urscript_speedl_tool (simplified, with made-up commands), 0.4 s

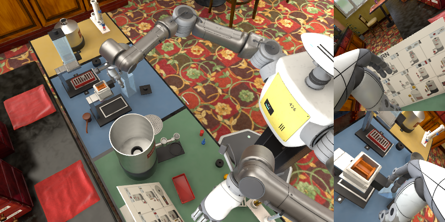R -226 858 694, 24 95 -20, -52 30 80, 49, tips 13 19 134, 29 84 136, 6 83 135, -11 43 71. L 122 742 124, 0 100 0, 73 0 69, 72, tips 11 -7 134, 25 -95 135, 7 -95 135, -11 -43 71. Base. Camera 1076, 0 85 53, 100 0 0

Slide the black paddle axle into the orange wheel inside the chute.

right: speedl(in_tool([-0.098, 0.054, -0.062, -0.25, 0.27, -0.18]), a=5)
right: rq_move(135)
right: set_thumb([0.000, -0.005, 0.000])
right: set_index([-0.009, 0.003, 0.000])
right: set_middle([0.000, 0.003, 0.000])
right: set_ring([0.000, 0.000, 0.000])
left: speedl(in_tool([-0.002, 0.001, -0.001, 0.00, 0.00, 0.00]), a=5)
left: rq_move(78)
left: set_thumb([0.000, 0.000, 0.000])
left: set_index([0.000, 0.000, 0.000])
left: set_middle([0.000, 0.000, 0.000])
left: set_ring([0.000, 0.000, 0.000])
set_base([0.000, 0.000, 0.000])
